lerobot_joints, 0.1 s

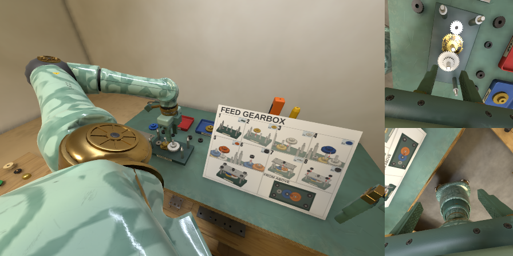R joints 123 18 -96 107 -101 102 -126, 411 -26 249, 0 0 -100, 0 -100 0, 110. L joints 74 114 -80 122 116 -87 -16, 270 527 112, 0 1 -100, 77 64 0, 44. Torso joints 277. Base. Head 62 39. Camera 132 76 524, 37 69 -63, 88 -47 0
{"right_j1.pos": 123.1, "right_j2.pos": 18.3, "right_j3.pos": -96.4, "right_j4.pos": 106.7, "right_j5.pos": -100.6, "right_j6.pos": 102.4, "right_j7.pos": -125.7, "right_grip.pos": 100, "left_j1.pos": 73.6, "left_j2.pos": 114.2, "left_j3.pos": -79.6, "left_j4.pos": 122.2, "left_j5.pos": 116.5, "left_j6.pos": -86.5, "left_j7.pos": -16.4, "left_grip.pos": 40, "t1.pos": 277.3, "forward.pos": 0.0, "left.pos": 0.0, "turn_left.pos": 0.0, "pan.pos": 62.0, "tilt.pos": 38.8}

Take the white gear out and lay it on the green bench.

{"right_j1.pos": 123.0, "right_j2.pos": 18.2, "right_j3.pos": -96.4, "right_j4.pos": 106.6, "right_j5.pos": -100.6, "right_j6.pos": 102.4, "right_j7.pos": -125.7, "right_grip.pos": 100, "left_j1.pos": 73.5, "left_j2.pos": 113.7, "left_j3.pos": -80.9, "left_j4.pos": 121.8, "left_j5.pos": 115.3, "left_j6.pos": -85.0, "left_j7.pos": -16.9, "left_grip.pos": 40, "t1.pos": 277.3, "forward.pos": -0.1, "left.pos": 0.0, "turn_left.pos": 0.0, "pan.pos": 62.0, "tilt.pos": 38.8}
